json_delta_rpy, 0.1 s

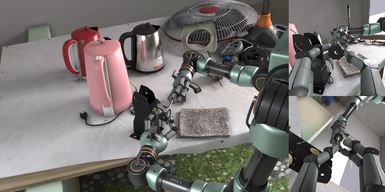R 510 -71 167, -15 98 -11, -64 -1 77, 7, tips 0 -4 144, 12 22 147, -12 17 146. L 493 28 162, 18 -98 13, -97 -20 -17, 24, tips 0 21 145, 12 -21 146, -12 -20 146. Camera -48 902 1004, 47 -66 -58, -85 -52 -9

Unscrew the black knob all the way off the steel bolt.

{"right": {"grip": 0.00}, "left": {"position": {"x": -0.1, "y": 1.4, "z": 0.1}, "grip": 0.08}}
